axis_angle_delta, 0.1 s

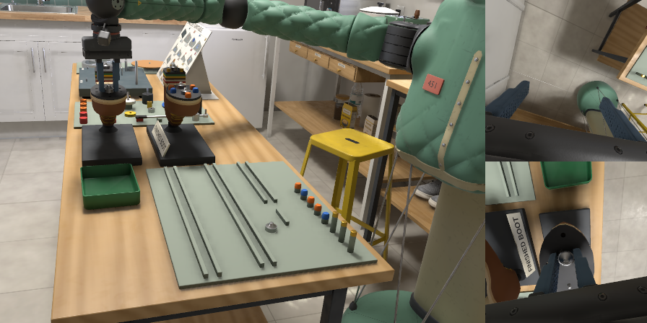R 901 -396 999, 0 0 -100, 100 -4 0, 24. L 564 563 1156, 0 0 -100, 0 -100 0, 110. Base. Camera 1142 788 1306, -44 -81 -39, -89 45 7

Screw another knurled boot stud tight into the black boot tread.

right position: 0.0 0.1 -0.1; rotation: 0.00 0.00 -1.00 28.5; gripper: 1.4
left position: 0.0 0.0 0.0; rotation: 0.99 -0.12 -0.06 0.1
base: 0.0 0.0 0.0
